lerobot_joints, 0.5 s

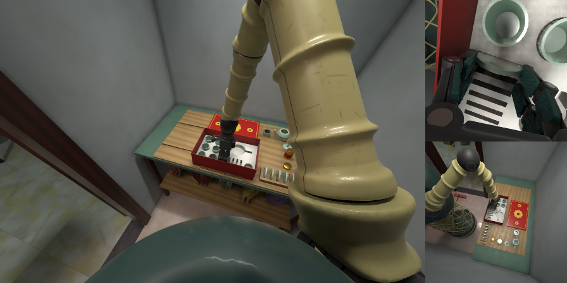R joints 134 1 0 120 12 -23 -70, 587 -204 82, -15 9 -98, 83 -52 -18, 62. Torso joints 644. Base. Head -14 47. Camera 128 -20 733, 67 -17 -73, -25 -97 0
{"j1.pos": 134.1, "j2.pos": 0.9, "j3.pos": 0.1, "j4.pos": 120.1, "j5.pos": 11.7, "j6.pos": -23.1, "j7.pos": -69.6, "grip.pos": 55, "t1.pos": 644.0, "forward.pos": 0.0, "left.pos": 0.0, "turn_left.pos": 0.0, "pan.pos": -14.3, "tilt.pos": 46.6}

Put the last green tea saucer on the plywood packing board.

{"j1.pos": 141.4, "j2.pos": 0.5, "j3.pos": -0.3, "j4.pos": 121.4, "j5.pos": 10.7, "j6.pos": -29.1, "j7.pos": -68.1, "grip.pos": 46, "t1.pos": 644.0, "forward.pos": 0.0, "left.pos": 0.0, "turn_left.pos": 0.0, "pan.pos": -14.1, "tilt.pos": 46.6}
